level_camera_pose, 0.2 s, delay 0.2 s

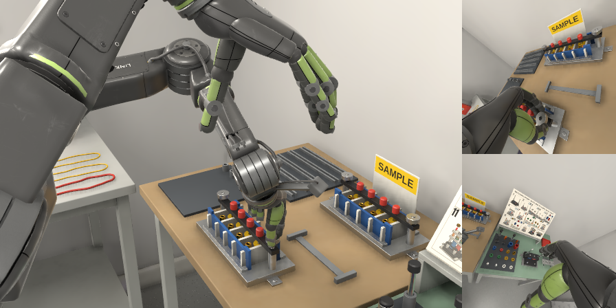R 28 208 521, 0 100 0, 100 0 10, 96, tips 15 -12 123, 21 106 124, 4 106 125, -13 107 122, -28 104 102. L 65 599 883, -1 100 2, -22 2 -97, 21, tips 15 -28 124, 24 -64 125, 7 -65 126, -10 -42 59, -21 -40 53. Base. Camera 1542, -1 43 90, 100 3 0
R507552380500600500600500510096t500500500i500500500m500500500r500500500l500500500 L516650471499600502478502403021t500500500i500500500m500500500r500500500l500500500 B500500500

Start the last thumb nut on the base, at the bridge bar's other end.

L516652470500600502478501403006t501491498i500503499m499506497
